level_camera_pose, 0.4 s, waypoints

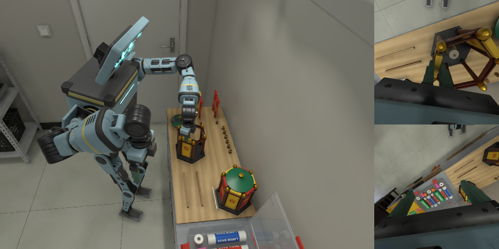R -116 681 467, 0 100 0, 25 0 97, 110. L 46 1056 912, 0 100 0, 39 0 92, 12. Base. Camera 1273, 3 72 70, 100 -4 0
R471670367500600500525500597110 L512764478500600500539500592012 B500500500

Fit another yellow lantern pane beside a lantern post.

L512768478501600500539499592000
